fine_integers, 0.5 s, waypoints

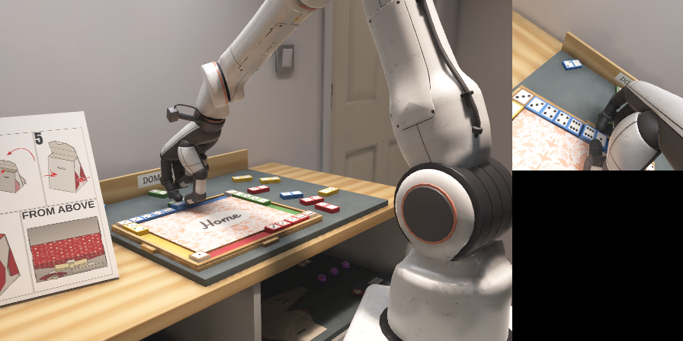R 616 -255 37, -7 7 -99, 91 -41 -10, 8, tips 25 46 155, 25 87 157, 9 64 89, -14 61 79, -31 60 72. Base. Camera 50 648 372, 39 -89 -24, -92 -40 -2
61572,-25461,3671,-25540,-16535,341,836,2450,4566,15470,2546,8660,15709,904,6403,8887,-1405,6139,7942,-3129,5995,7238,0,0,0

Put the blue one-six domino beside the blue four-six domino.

61871,-25368,3096,-25656,-16621,181,0,2558,5152,15227,2634,8083,15465,906,6405,8877,-1422,6176,7908,-3076,5992,7241,0,-2,0
